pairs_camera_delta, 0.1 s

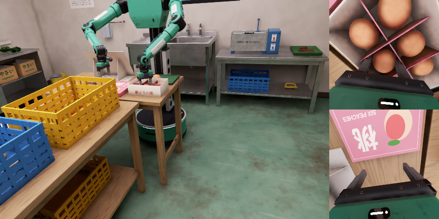R -479 -267 1848, 6 90 43, -34 42 -84, 110. L -138 -168 1718, 7 90 43, 90 -24 36, 66. Base. Camera 1435, -7 -90 -43

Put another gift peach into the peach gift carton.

R: position x=+0 y=+0 z=+0 grip=+1 | L: position x=+0 y=+0 z=+0 rotation rx=+0.0 ry=+0.0 rz=+0.0 grip=+15
